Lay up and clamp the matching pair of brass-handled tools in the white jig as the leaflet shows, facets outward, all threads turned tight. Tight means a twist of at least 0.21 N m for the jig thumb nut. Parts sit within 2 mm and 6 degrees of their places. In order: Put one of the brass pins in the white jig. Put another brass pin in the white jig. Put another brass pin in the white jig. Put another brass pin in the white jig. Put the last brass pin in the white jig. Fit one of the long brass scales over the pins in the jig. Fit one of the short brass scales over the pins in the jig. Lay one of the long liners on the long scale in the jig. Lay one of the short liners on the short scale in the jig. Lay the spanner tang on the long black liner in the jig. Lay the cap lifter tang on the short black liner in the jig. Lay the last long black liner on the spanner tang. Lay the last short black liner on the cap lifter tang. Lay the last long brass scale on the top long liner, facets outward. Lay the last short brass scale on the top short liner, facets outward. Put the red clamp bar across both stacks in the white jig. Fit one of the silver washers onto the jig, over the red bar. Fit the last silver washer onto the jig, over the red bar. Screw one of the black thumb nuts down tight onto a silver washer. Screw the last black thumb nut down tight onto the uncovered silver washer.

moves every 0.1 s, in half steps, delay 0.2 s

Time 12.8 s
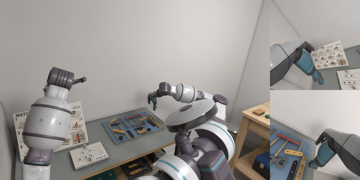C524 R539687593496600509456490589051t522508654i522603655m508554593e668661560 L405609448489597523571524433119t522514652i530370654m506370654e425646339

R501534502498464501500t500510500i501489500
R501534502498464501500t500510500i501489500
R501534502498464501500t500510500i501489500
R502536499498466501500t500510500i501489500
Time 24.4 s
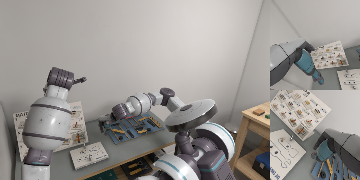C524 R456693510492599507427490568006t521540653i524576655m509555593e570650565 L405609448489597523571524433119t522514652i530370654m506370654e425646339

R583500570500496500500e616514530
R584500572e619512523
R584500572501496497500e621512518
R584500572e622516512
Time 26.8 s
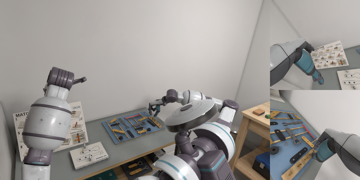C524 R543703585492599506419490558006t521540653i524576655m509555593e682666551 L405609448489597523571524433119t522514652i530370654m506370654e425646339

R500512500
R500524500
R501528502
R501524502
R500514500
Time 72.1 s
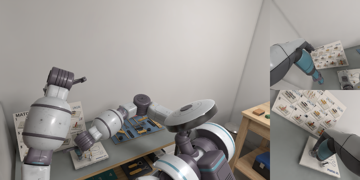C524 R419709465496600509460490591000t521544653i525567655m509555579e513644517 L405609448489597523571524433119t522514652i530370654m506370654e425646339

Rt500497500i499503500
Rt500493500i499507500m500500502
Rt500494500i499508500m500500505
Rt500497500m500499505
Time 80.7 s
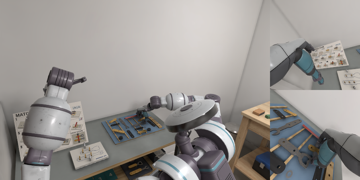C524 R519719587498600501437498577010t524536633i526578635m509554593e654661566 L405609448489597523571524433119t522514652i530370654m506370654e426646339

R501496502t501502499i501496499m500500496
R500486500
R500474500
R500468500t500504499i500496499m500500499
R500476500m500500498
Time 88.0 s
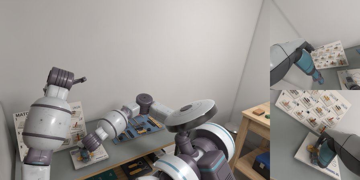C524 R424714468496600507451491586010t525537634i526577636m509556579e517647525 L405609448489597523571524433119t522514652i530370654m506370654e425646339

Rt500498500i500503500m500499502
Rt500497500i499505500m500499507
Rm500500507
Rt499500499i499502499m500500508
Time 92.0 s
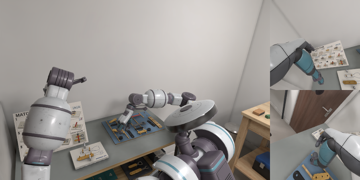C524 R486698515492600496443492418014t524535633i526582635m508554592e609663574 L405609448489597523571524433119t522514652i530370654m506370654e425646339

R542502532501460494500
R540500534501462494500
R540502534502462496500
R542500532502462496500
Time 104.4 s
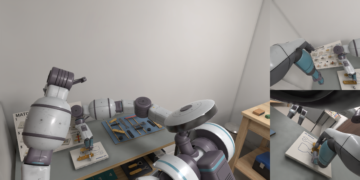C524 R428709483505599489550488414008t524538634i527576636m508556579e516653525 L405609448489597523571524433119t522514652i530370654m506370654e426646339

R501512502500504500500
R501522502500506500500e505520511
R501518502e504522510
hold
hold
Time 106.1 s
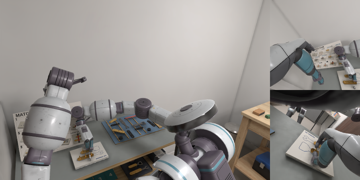C524 R428712483505599489548488413011t524536634i526579636m508555581e517656526 L405609448489597523571524433119t522514652i530370654m506370654e426646339

Ri500501499m500501506
R499498498
R499484498m500500502e500504500
R500468500e501506502
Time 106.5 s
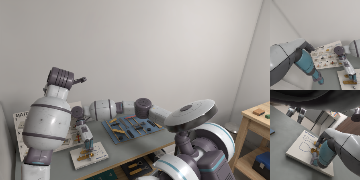C524 R428712484505599489548488413014t524534634i526582635m508554591e517656526 L405609448489597523571524433119t522514652i530370654m506370654e426646339

R501446502
R501434502
R500436500
R499452498e497474492
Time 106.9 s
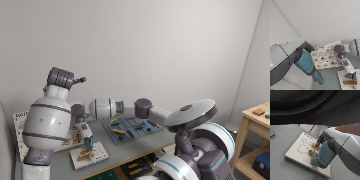C524 R428703483505599489548488413015t524534634i526583635m508554593e517654526 L405609448489597523571524433119t522514652i530370654m506370654e426646339

R499476498e498480494
Re498490497
hold
hold
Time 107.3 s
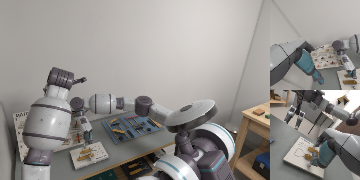C524 R428695483505599489548488413015t524534634i526583635m508554593e517650525 L405609448489597523571524433119t522514652i530370654m506370654e426646339

hold
Ri500500501
Rt500497504i500505507m500500505
Rt500485515i500519517m499502524
Rt499469519i503535518m498527550
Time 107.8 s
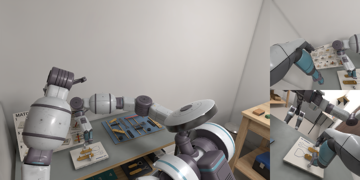C524 R428695483505599489548488413016t524533635i526584638m508554594e517650525 L405609448489597523571524433119t522514652i530370654m506370654e426646339

Rt501460513i504534510m500567553
Rt499469503i507524501m502563533
Rt497484498i506510498m502544509
Ri504504499m501520500
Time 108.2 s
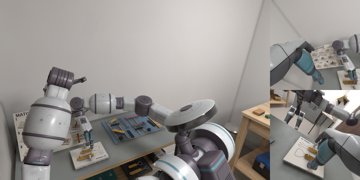C524 R428695483505599489548488413107t524491653i530626655m508611655e517650525 L405609448489597523571524433119t522514652i530370654m506370654e426646339

hold
hold
hold
R502482503t500506502i500498501m500498500
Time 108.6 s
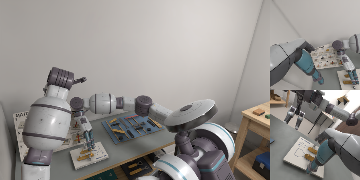C524 R428695483505599489548488413119t521486652i534629654m509630655e517650525 L405609448489597523571524433119t522514652i530370654m506370654e426646339

R506466506500502500500t500510502i500494501m500495500
R518462513500508500500t500512501i500491501m500492500
R530472521502516499500t500511500i500491500m500490500
R537480528501522497500t500509499i500491499m500489499e550484556
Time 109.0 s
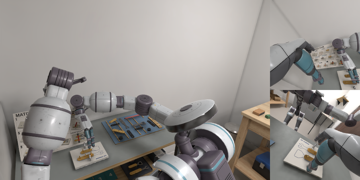C524 R430690484505599489546488412107t521496654i534622655m509625655e519648527 L405609448489597523571524433119t522514652i530370654m506370654e426646339

R538486530499526498500t500509500i500490500m500489500e560484561
R538492530499528498500t500509500i500490500m500489500
R539496532499528498500t500510500i500490500m500490500
R539500532499528498500t500510500i500490500m500490500e567512560
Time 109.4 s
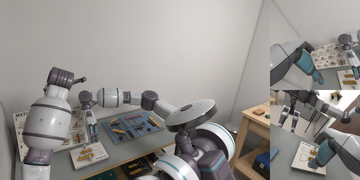C524 R437687491504599490529489405082t522508653i533609655m509611655e531645540 L405609448489597523571524433119t522514652i530370654m506370654e426646338

R539500532499528498500t500509500i500490500m500489500e564520556
R541500531499528498500t500509500i500489500m500489500e568520554
R541498531501528497500t500509500i500489500m500489500e568504547
R541500531501528497500t500509500i500489500m500489500e570498543
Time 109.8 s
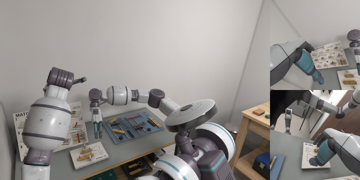C524 R447687498503599489506489401053t521521653i533594655m509595655e545647551 L405609448489597523571524433119t522514652i530370654m506370654e426646339

R539496532500528500500t500509500i500489500m500489500e572488539
R541502531500528500500t500510500i500489500m500489500 Le500500500
R539500532502528499500t500510500i500489500m500490500
R539502532501528497500t500510500i500494500m500495500
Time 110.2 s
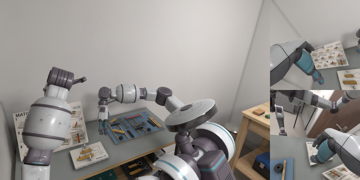C524 R454686504502599490488490401031t521531654i534582655m509583655e560646560 L405609448489597523571524434119t522514652i530370654m506370654e426646338

R539496532501528497500t500504500i500496500m500495500e572486527
R541500531502528499500t500504500e572484523
R540498529502528499500t500504499i500497499m500497499e572486520
R540498529502528499500t500502500i500499500m501499500e568490518
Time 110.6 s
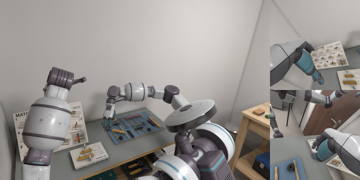C524 R463687511501600491468492406015t522540654i534575655m509576655e575644566 L405609448489597523571524433119t522514652i530370654m506370654e425646339

R541500531502526499500e569490515
R539500532502526499500i500501500e572488513
R541502531502528499500e570486510
R538496530502528499500
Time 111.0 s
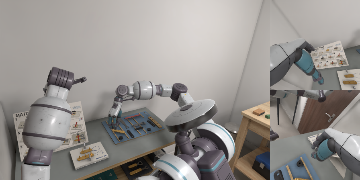C524 R471687517501600492449493414013t522542654i534574655m509575655e590642569 L405609448489597523571524433119t522514652i530370654m506370654e426646339

R540500529502528499500
R538500530503528498500
R541500531503528498500e564484500
R541500531503528498500e565486498
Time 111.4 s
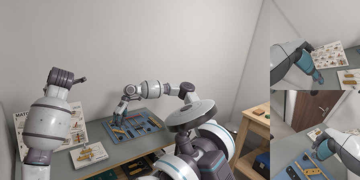C524 R479687524500600494432496426013t522541654i534574655m510575655e605639570 L405609448489597523571524433119t522514652i530370654m506370654e426646339

R540502529502528499500e564488497
R540508529502528499500e561488495
R537512528504528500500
R533520526504526500500
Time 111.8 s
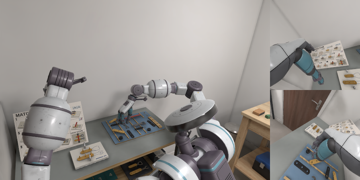C524 R488687530500600495419498442013t522541654i534574655m510575655e618636570 L405609448489597523571524433119t522514652i530370654m506370654e426646339

R531528523503526498500
R524536518503528498500e535514499
R515544512504528500500e530522502
R508548505504524500500
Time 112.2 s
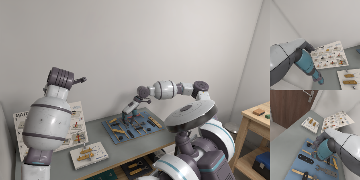C524 R494693535501600498408500460013t522541654i534574655m510575655e628637569 L405609448489597523571524433119t522514652i530370654m506370654e426646339

R503548501504520500500
R500548500502512499500
R500548500
R500538500
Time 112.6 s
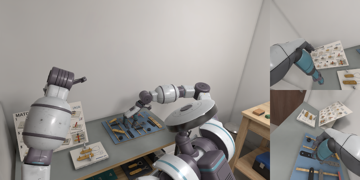C524 R495703536501600500404501473013t522541654i534574655m510575655e630640569 L405609448489597523571524433119t522514652i530370654m506370654e426646339

R500524500
R500510500
hold
hold
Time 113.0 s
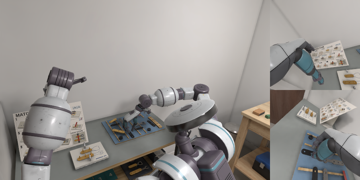C524 R495709536501600500404501474013t522541654i534574655m510575655e630643570 L405609448489597523571524433119t522514652i530370654m506370654e426646339

hold
R500510500e497498499
R502520499e497498499
R502524499
R500520500
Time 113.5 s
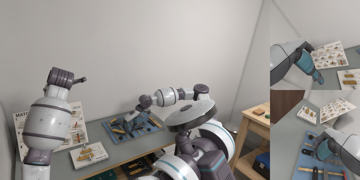C524 R495710536501600500404501473013t522541654i534574655m510575655e629643570 L405609448489597523571524433119t522514652i530370654m506370654e426646339

R500514500
hold
hold
Rt500505499i500497500m500497500
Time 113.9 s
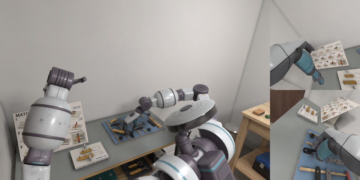C524 R495713536501600500404501473012t522541654i534574655m509574654e629644570 L405609448489597523571524433119t522514652i530370654m506370654e426646339

Rt500506499i500495500m500496500
Rt500506500i500495500m500496501
Rt500499500i500495500m500496501
R501504502i500495500m500496501
Rt500501500i500499500m500501501
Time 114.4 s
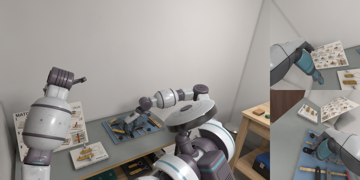C524 R495713536501600500404501473003t522546653i534570655m509569654e629644570 L405609448489597523571524433119t522514652i530370654m506370654e426646339

Rt500507499i499499499m500501500
Rt500510498i499498499m500500499
R500498500
R498490501
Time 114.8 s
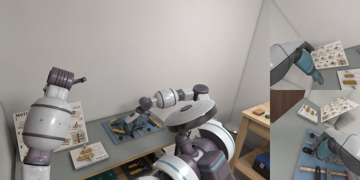C524 R496714536501600500404501473000t521547653i533567654m509566654e630644570 L405609448489597523571524433119t522514652i530370654m506370654e426646339

R498478501
R500468500
R502472499
R500486500
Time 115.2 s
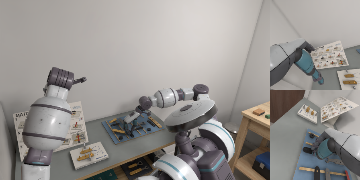C524 R495711536501600500404501473000t521550653i534569655m509565653e630643570 L405609448489597523571524433119t522514652i530370654m506370654e425646339

hold
hold
hold
R500478500
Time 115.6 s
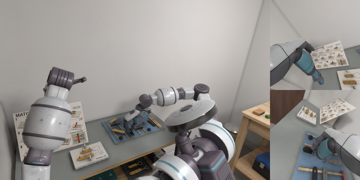C524 R495708536501600500404501473000t521550653i534569655m509565653e630642570 L405609448489597523571524433119t522514652i530370654m506370654e426646339

R498454497500502500500e501476494
R486438485500514500500e491466494
R473438472500528500500e475474497
R457452459500536500500e453480501
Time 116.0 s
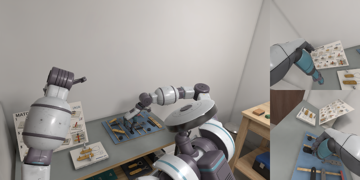C524 R495702536501600500403501475000t521550653i534569655m509565653e629638569 L405609448489597523571524433119t522514652i530370654m506370654e425646339

R447472451500538500500e433484503
R441488445501538502500e422480500
R442496442501536502500e413472494
R441496441501536502500e409460487
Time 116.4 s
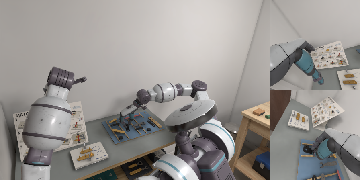C524 R484693525501600499400501504000t521550653i534569655m509565653e616634569 L405609448489597523571524433119t522514652i530370654m506370654e426646339

R441496441501538502500e402454480
R442500442501538502500e399460476
R440500443499538503500e395464470
R440500443499538503500e394464464
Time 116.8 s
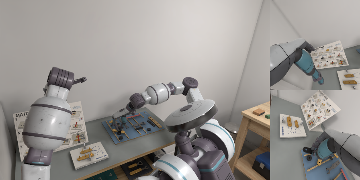C524 R474693514501600500404501528000t521550653i534569655m509565653e596626565 L405609448489597523571524433119t522514652i530370654m506370654e426646339

R442500442500538500500e387486465
R442500442500538500500e385506464
R442502442500538500500
R442502442501538502500
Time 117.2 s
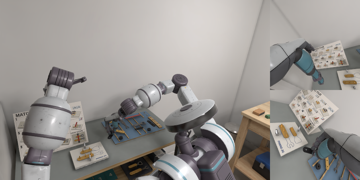C524 R461693502500600499415501553000t521550653i534569655m509565653e573623558 L405609448489597523571524433119t522514652i530370654m506370654e426646339

R441498441501538502500
R441500441501538502500e398480430
R442500442500536500500e404480424
R442500442500536500500e407488422
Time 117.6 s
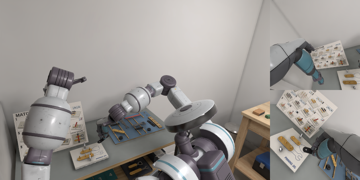C524 R449693490499600499434501575000t521550653i534569655m509565653e550620545 L405609448489597523571524433119t522514652i530370654m506370654e425646339

R442502442500538500500e412498421
R442506442501538502500e414504417
R444514446501536502500e416532428
R454530454501524502500e427570456
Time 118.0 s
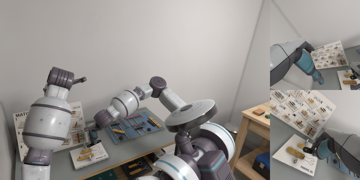C524 R436693478499600499457501590000t521550653i534569655m509565653e531619529 L405609448489597523571524433119t522514652i530370654m506370654e425646339

R464544466500512500500e443586477
R480542484e467568493
R492528495e488532500
R503512501
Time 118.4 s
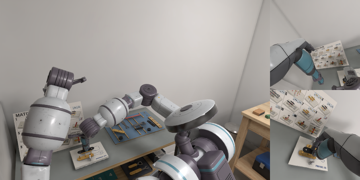C524 R427700469499600499471501596000t521550653i534569655m509565653e519634522 L405609448489597523571524433119t522514652i530370654m506370654e426646339

hold
hold
R498502501
hold
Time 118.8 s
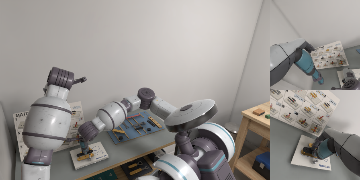C524 R427702469498600499471500596000t521550653i534569655m509565653e519635522 L405609448489597523571524433119t522514652i530370654m506370654e426646339

hold
R502502499
R503506501
R501508502
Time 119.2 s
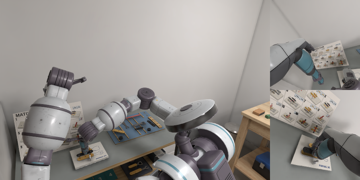C524 R427702469498600499471501596000t521550653i534569655m509565653e519635522 L405609448489597523571524433119t522514652i530370654m506370654e426646339

hold
R500504500
R500506500
R500506500
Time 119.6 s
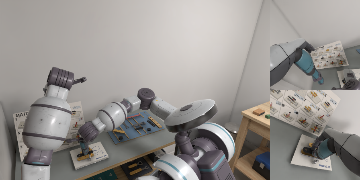C524 R427703469498600499471500596000t521550653i534569655m509565653e519635523 L405609448489597523571524433119t522514652i530370654m506370654e426646339

R500504500
R500502500
R500502500
hold
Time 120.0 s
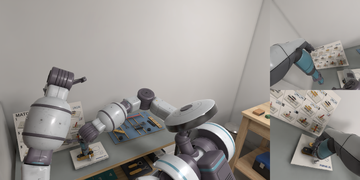C524 R427704469498600499471501596000t521550653i534569655m509565653e519636523 L405609448489597523571524433119t522514652i530370654m506370654e426646339

hold
R500508500
R500518500
R501522497
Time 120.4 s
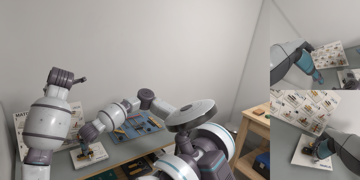C524 R427705469498600499471500596000t521550653i534569655m509565653e519636523 L405609448489597523571524433119t522514652i530370654m506370654e426646339

R501520497
R500514500
Ri499494498m500499500
hold
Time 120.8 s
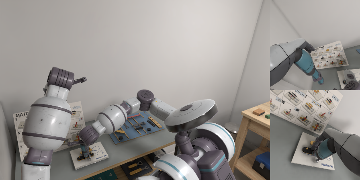C524 R427709469498600499471500596000t520550653i534569655m509565653e518639523 L405609448489597523571524433119t522514652i530370654m506370654e426646339

hold
hold
Rt501503499i499497499
Rt500501500i500501500
Rt500499500m500501500
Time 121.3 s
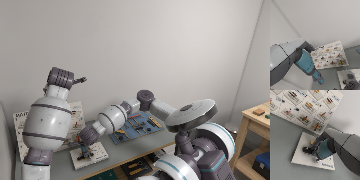C524 R427709469498600499471500596000t520550653i534569655m509565653e518639523 L405609448489597523571524433119t522514652i530370654m506370654e426646339

Ri500501500
Rt500499500i500502500m500502500
Rt500499500m500502500
Rt500495500i500505500m500506500
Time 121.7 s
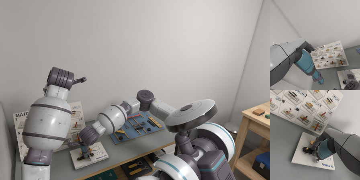C524 R427709469498600499471501596000t520548653i534570655m509566653e518639523 L405609448489597523571524433119t522514652i530370654m506370654e426646339

Rt501493500m500506501
Rt501495500m500505501
Ri500500499m500503501
R500490500
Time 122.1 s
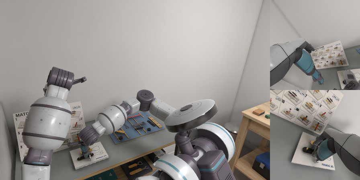C524 R427709469498600499471501596010t521543653i534575655m509572654e518639523 L405609448489597523571524433119t522514652i530370654m506370654e426646339

R500472500
R505454516500502500500e513472506
R514444541502504499500e527466521
R524450568501504497500e540470536
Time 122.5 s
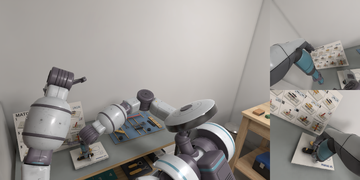C524 R427705469498600499471501596012t521542653i534574654m509574654e519636523 L405609448489597523571524433119t522514652i530370654m506370654e426646339

R532470587500504496500e549484551
R536488598501506494500e555490557
R537498599502506496500e554498555
R537502599502506496500e555500553
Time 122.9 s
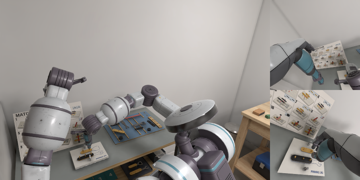C524 R433696484500600500474501597012t521542653i534574654m509574654e529631533 L405609448489597523571524433119t522514652i530370654m506370654e426646339

R536502601502506496500e555498548
R536498601501506494500e559498548
R537500599501506494500e557502544
R539502601502506496500e557500542
